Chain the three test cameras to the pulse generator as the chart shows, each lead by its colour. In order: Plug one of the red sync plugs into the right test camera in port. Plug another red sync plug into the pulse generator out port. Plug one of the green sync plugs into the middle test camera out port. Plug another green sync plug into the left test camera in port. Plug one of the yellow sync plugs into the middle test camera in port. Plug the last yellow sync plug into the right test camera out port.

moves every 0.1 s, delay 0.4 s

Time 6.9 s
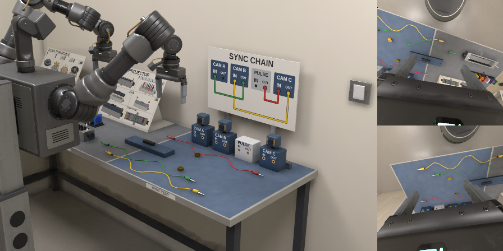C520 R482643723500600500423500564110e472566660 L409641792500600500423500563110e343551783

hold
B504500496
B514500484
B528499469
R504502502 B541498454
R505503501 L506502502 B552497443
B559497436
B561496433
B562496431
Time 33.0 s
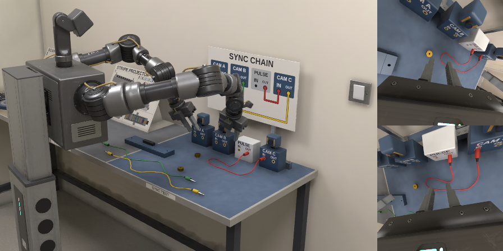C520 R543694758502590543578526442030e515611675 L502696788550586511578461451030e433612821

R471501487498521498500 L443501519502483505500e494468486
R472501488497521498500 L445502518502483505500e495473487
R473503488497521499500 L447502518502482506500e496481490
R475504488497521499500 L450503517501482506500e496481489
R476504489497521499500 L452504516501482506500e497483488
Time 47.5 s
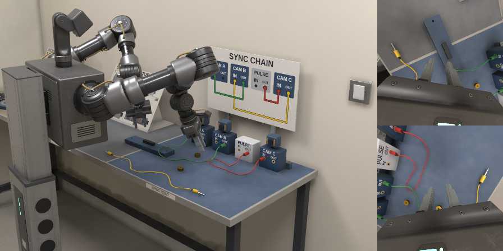C520 R513698733539592503482511402030e511599689 L442698801502592539597489520029e427591815

R488512471496521502500e501505505 L470512487498480504500
R488517471496521502500 L471517487498480504500
R488522472497520502500 L471522487498481503500
R489529475498514502500 L475529489498486502500e510536507
R492532481499508501500 L481532491499492501500e511539503
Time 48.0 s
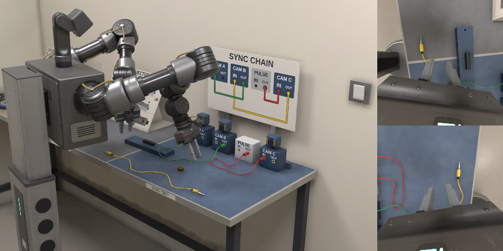C520 R506702717534593485449505414030e511600691 L426701794485593535586495551029e429595814

R495528488 L488528495e509532500
R497519495 L494519498
R499509499 L498509500
hold
R500500500
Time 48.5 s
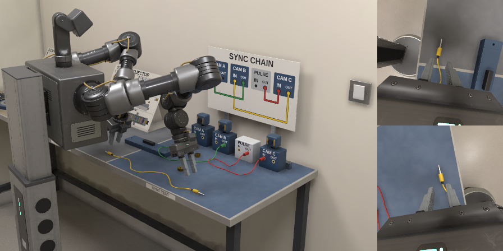C520 R502714706527593474430500429030e514609692 L415714788474593528572499570029e434609817

hold
L501500500
R501501499 L499501501
R503503497 L497504503
R506509494 L494509507500499500500
R510516490 L491516511
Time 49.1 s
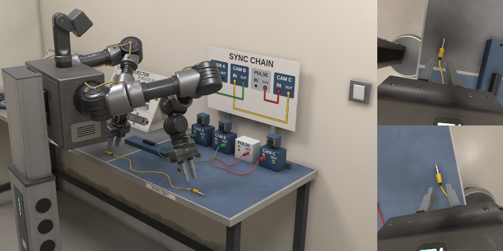C520 R501718705527593474430500429030e515613693 L414717788474593527572499570029e435614816

R511521489 L490521513
R509521491 L491521510
R505517494 L494517506
R502511498 L497512503
R500507499 L499507501
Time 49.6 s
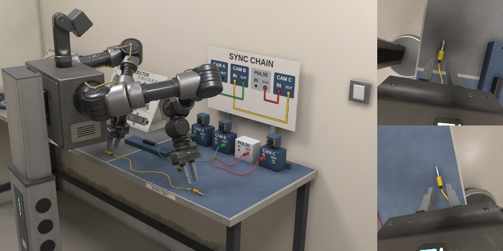C520 R503721703527593474430500429030e515616689 L412721791474593527571499570029e435618818

L500503500
hold
hold
R500499500500500500471 L499500500500500500471
hold
